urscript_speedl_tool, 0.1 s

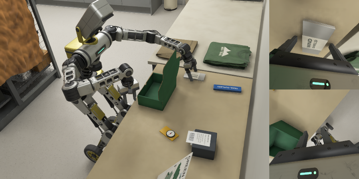R -118 949 1046, 0 100 0, -91 0 -41, 44. L 309 1073 1400, 31 94 -13, 40 0 92, 110. Base. Camera 1889, -6 64 77, 100 10 0

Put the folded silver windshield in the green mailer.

speedl(in_tool([0.000, 0.000, 0.000, 0.00, 0.00, 0.00]), a=5) # right
rq_move(153) # right
speedl(in_tool([0.000, 0.000, 0.000, 0.00, 0.00, 0.00]), a=5) # left
rq_move(86) # left
set_base([0.000, 0.000, 0.00])
